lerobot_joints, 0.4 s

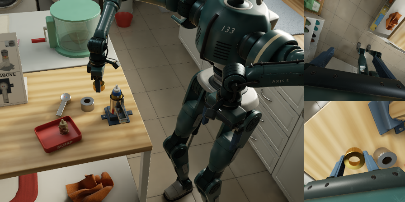R joints 90 62 -116 103 -96 65 -103, 423 -328 55, 0 0 -100, 58 82 0, 50. L joints -18 121 24 125 116 -76 43, 346 304 288, 0 0 -100, 0 -100 0, 110. Torso joints 480. Base. Camera 950 748 1023, -46 -59 -66, -82 56 7
{"right_j1.pos": 89.6, "right_j2.pos": 62.0, "right_j3.pos": -116.1, "right_j4.pos": 102.7, "right_j5.pos": -96.4, "right_j6.pos": 64.6, "right_j7.pos": -102.6, "right_grip.pos": 45, "left_j1.pos": -17.8, "left_j2.pos": 121.1, "left_j3.pos": 23.8, "left_j4.pos": 124.6, "left_j5.pos": 116.5, "left_j6.pos": -76.3, "left_j7.pos": 42.6, "left_grip.pos": 100, "t1.pos": 479.7, "forward.pos": 0.0, "left.pos": 0.0, "turn_left.pos": 0.0}

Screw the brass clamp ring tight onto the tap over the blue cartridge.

{"right_j1.pos": 99.6, "right_j2.pos": 58.9, "right_j3.pos": -110.4, "right_j4.pos": 110.5, "right_j5.pos": -89.6, "right_j6.pos": 77.3, "right_j7.pos": -116.5, "right_grip.pos": 34, "left_j1.pos": -17.9, "left_j2.pos": 121.0, "left_j3.pos": 23.7, "left_j4.pos": 124.7, "left_j5.pos": 116.3, "left_j6.pos": -76.0, "left_j7.pos": 42.7, "left_grip.pos": 100, "t1.pos": 480.6, "forward.pos": 0.0, "left.pos": 0.0, "turn_left.pos": 0.0}
